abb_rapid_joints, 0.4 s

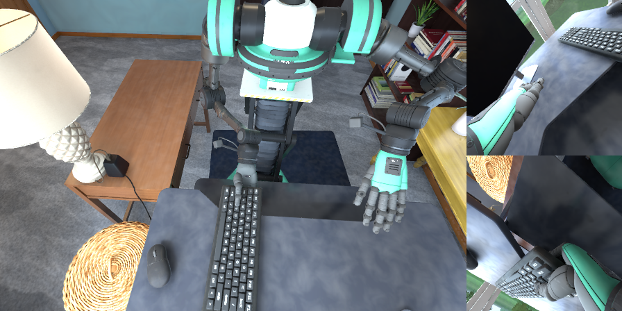R joints 0 11 -32 115 159 63 37, 496 -93 302, 100 2 2, 2 0 -100, 22, tips 15 24 125, 21 61 126, 4 62 125, -12 62 122, -28 61 109. L joints 48 68 -45 122 56 -74 43, 459 246 408, -2 0 -100, -100 9 2, 28, tips 55 -104 74, 26 -141 101, 5 -153 102, -17 -145 97, -40 -123 85. Torso joints 442. Camera 782 -63 966, -58 -9 -81, -14 99 -1
T_ROB_R: MoveAbsJ [0.0,11.2,-31.5,114.8,159.5,63.5,36.8], vmax, fine, tool0;
T_ROB_R: g_MoveTo 22.2;
T_ROB_R: Set_thumb [15.3,24.0,124.8];
T_ROB_R: Set_index [20.8,60.9,125.8];
T_ROB_R: Set_middle [4.2,61.5,125.4];
T_ROB_R: Set_ring [-12.3,61.5,121.8];
T_ROB_R: Set_little [-27.7,61.2,109.1];
T_ROB_L: MoveAbsJ [48.0,68.3,-45.5,122.0,56.3,-74.5,42.7], vmax, fine, tool0;
T_ROB_L: g_MoveTo 27.9;
T_ROB_L: Set_thumb [55.0,-103.9,74.2];
T_ROB_L: Set_index [26.4,-140.6,100.6];
T_ROB_L: Set_middle [4.7,-153.1,101.5];
T_ROB_L: Set_ring [-17.5,-144.9,97.5];
T_ROB_L: Set_little [-40.1,-122.7,85.2];
Set_torso [441.7];

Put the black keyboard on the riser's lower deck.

T_ROB_R: MoveAbsJ [-0.1,11.2,-31.6,114.7,159.4,63.4,36.8], vmax, fine, tool0;
T_ROB_R: g_MoveTo 3.1;
T_ROB_R: Set_thumb [18.2,59.8,110.9];
T_ROB_R: Set_index [19.9,41.4,118.1];
T_ROB_R: Set_middle [4.2,51.9,121.6];
T_ROB_R: Set_ring [-12.5,53.0,120.4];
T_ROB_R: Set_little [-27.7,56.2,109.1];
T_ROB_L: g_MoveTo 28.0;
T_ROB_L: Set_thumb [55.1,-103.9,74.3];
T_ROB_L: Set_index [27.2,-143.5,96.8];
T_ROB_L: Set_ring [-17.4,-144.6,97.8];
T_ROB_L: Set_little [-39.8,-123.0,85.1];
